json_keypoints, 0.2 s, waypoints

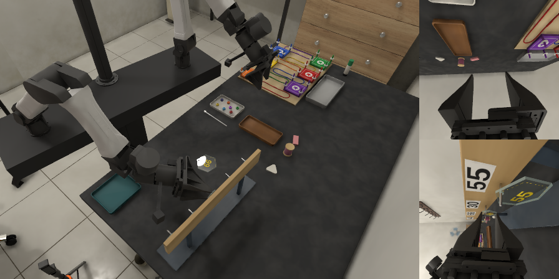R 615 -37 882, 60 76 -25, -11 -24 -97, 29. L 402 419 911, 67 25 -70, -34 94 0, 69. Camera 891 -282 1547, -48 43 -76, 65 76 2
{"right": {"points": [542.9, -127.2, 911.9, 618.2, -30.8, 905.2, 612.8, -42.3, 858.0]}, "left": {"points": [322.0, 389.7, 995.1, 387.1, 460.8, 910.9, 417.7, 377.5, 911.0]}}

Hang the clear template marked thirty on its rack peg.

{"right": {"points": [544.6, -126.6, 912.0, 619.2, -31.4, 900.4, 615.0, -40.5, 862.9]}, "left": {"points": [321.8, 389.7, 995.0, 386.9, 460.8, 910.8, 417.4, 377.4, 910.9]}}
